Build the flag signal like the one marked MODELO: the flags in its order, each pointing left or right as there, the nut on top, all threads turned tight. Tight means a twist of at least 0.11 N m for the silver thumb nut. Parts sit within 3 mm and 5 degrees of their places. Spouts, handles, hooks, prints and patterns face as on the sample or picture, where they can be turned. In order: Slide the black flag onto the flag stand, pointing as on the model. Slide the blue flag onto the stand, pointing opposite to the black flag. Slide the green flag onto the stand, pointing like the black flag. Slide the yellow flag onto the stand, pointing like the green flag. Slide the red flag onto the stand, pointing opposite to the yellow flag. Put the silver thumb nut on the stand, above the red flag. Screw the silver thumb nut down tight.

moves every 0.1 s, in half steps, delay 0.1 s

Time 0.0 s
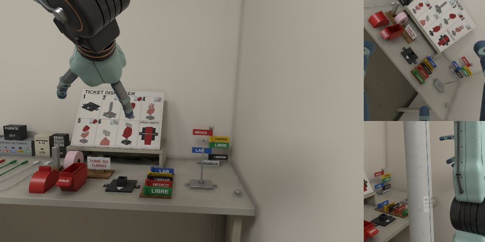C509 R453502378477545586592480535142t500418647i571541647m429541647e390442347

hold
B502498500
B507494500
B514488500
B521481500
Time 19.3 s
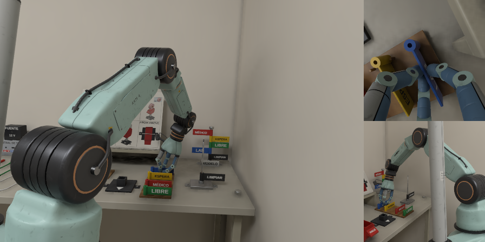C509 R481593491466594501583530547005t500491647i511506647m491504647e478486422

R500498500t500519486i469482475m527486478
R500484500i471483476m525489480
R502470500502498500500t500519488i472483478m525488480
R504462500510486500500
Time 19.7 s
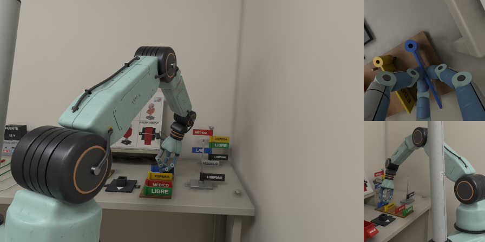C509 R481590491466594501583529548000t500493645i508505646m494501644e477485421

R506460498520472497500
R512460497530460493500
R516464495535450488500
R520466493535446484500
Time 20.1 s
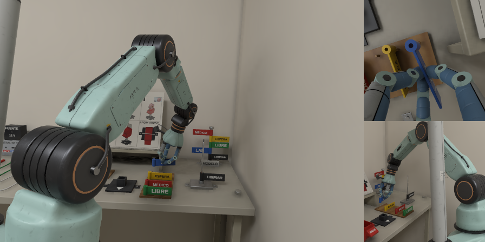C509 R483582491468594510569516570000t500493645i508505646m494501644e477478416

R520468491533446480500
R520470491531446477500
R522470489529446473500
R521470487525446469500
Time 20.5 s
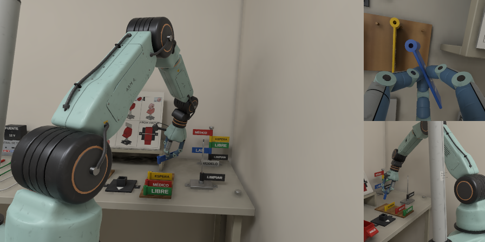C509 R487575489476595522536488593000t500493645i508505646m494501644e475469409

R522470489520444465500
R520470491516444463500
R520470491512446463500
R520470491506446464500
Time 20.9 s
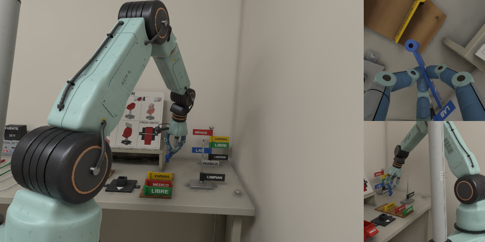C509 R493568487491595529490470595000t500493645i508505646m494501644e472462402

R520470493502446462500
R520470493498446460500
R520470493494446460500
R520468495490446462500
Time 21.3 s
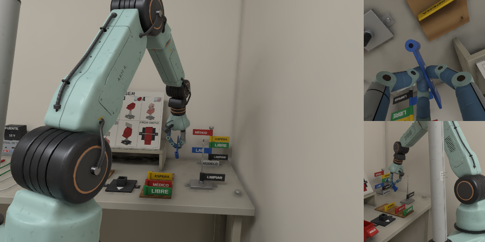C509 R497562485506595529445479581000t500493645i508505646m494501644e469458397

R520470497484446465500
R520472497480446467500
R520470497477446469500
R522470493475446471500
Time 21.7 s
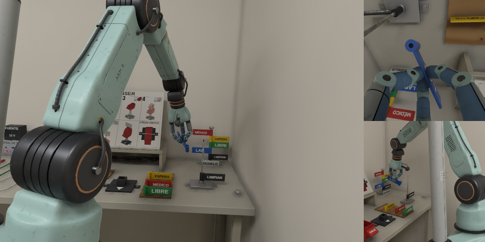C509 R502555484520595523414505551000t500493645i508505646m494501644e467457396

R522472491471446473500
R522474489467444478500
R519476487465446482500
R519478485463448486500
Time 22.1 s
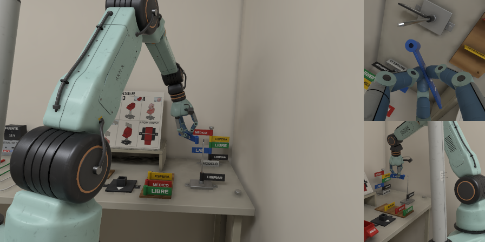C509 R507549482530595512405529509000t500493645i508505646m494501644e466457397

R519478483461448490500
R517482481466452496500
R515486481470458499500
R511492483476468499500
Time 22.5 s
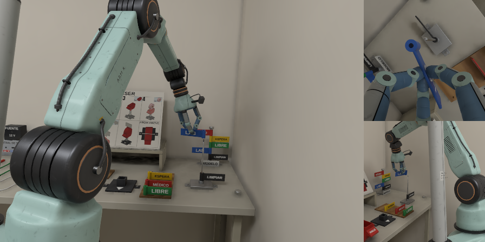C509 R511545478534594499411531466000t500493645i508505646m494501644e467459399

R507496488484478501500
R504498494492490500500
hold
hold
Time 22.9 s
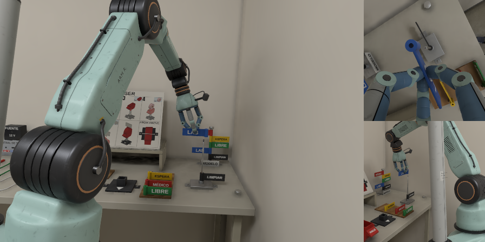C509 R513544475534594493417527451000t500493645i508505646m494501644e467459400

R498500500
R496500498500498502500
R496500494500496502500
R496500490500496502500
R496502490498496504500
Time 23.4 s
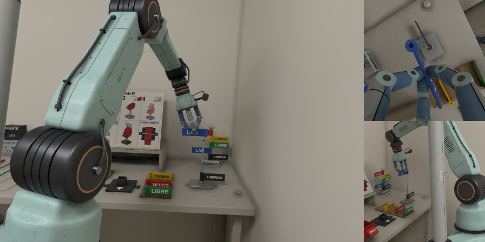C509 R512544475534594494418526450000t500493645i508505646m494501644e467459399

R494502492498496504500
R496502492498496502500
R496502492498496502500
R496506492
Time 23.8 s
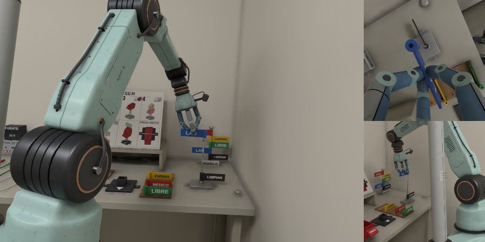C509 R511544473532595494419524447000t500493645i508505646m494501644e467458398

R498508496500498502500
R498510500
R498510500
R498510500
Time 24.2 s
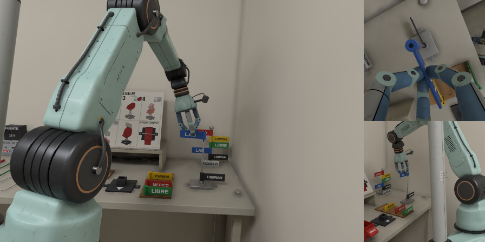C509 R510546472531595494419523445000t500493645i508505646m494501644e467458397

R498510500
R498512500
R500512500
R500510500
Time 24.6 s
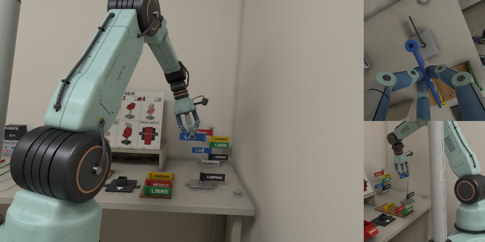C509 R510548472531595494419523445000t500493645i508505646m494501644e467458398

R500510500
R502508500
R502506500
hold
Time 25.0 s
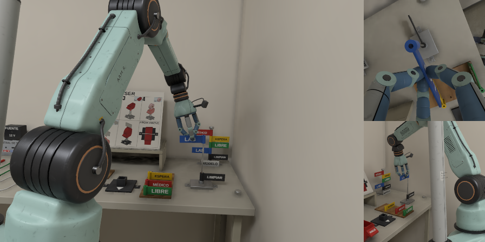C509 R510550472531595494419523445000t500493645i508505646m494501644e467459398

hold
hold
R500516500
R500538500498500502500
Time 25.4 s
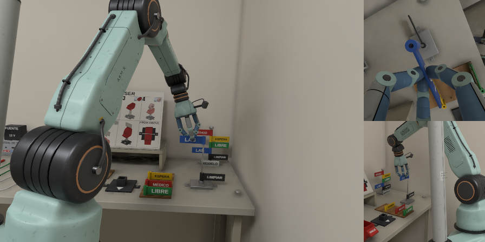C509 R510551472531595494419523445000t500493645i508505646m494501644e467459398

R500560500
R500572500
R500580500
R500580500
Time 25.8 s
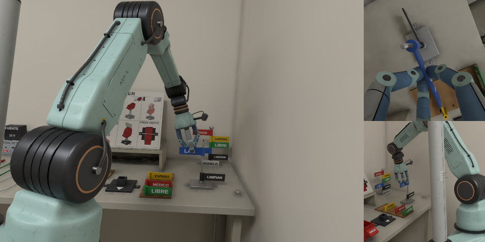C509 R510564472530595493419521445000t500493645i508505646m494501644e469462403

R500568500
R500554500
R500536500
R500522500t500515491i479487484m519491486
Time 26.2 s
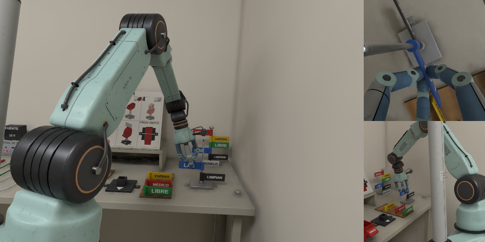C509 R510578472530595493419521445000t500493645i508505646m494501644e471467408

R500512500t500505497i492495496m507497496
Rt500499500i501500500m499500500
Rt500497500i503501500m497502500
Rt500495500i504502500m496502500
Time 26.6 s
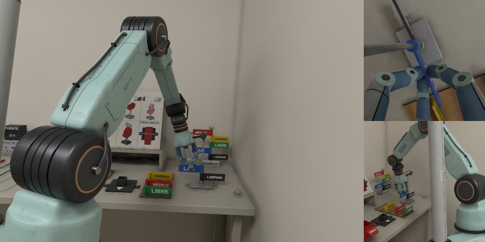C509 R510581472530595493419521445003t500491645i510507647m492502645e471469410

Rt500494500i505502499m494505500
Rt500495501m495505502
Rt500496501m496505502
R500496500t500496501i502501500m496504501
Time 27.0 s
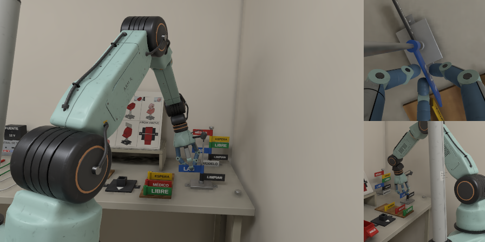C509 R510580472530595493419521445015t500485646i514509646m487506646e471469410

R500482500
R498468500
R496464498506506498500
R494468496510514498500
